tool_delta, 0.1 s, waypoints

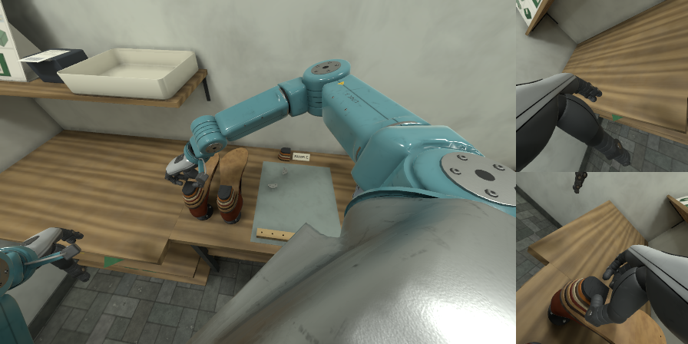R -218 439 320, 0 100 0, -99 0 14, 19, tips 17 23 106, 17 70 108, 6 44 74. L -426 441 117, 0 100 0, 67 0 -74, 96, tips 15 12 123, 21 -106 124, 4 -106 125. Base. Head -42 49. Camera 627, 0 76 65, 100 0 0

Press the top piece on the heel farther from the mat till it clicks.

R500500500500500500497t500505498i500496497m500500499 L500500501 B500500500 E501500
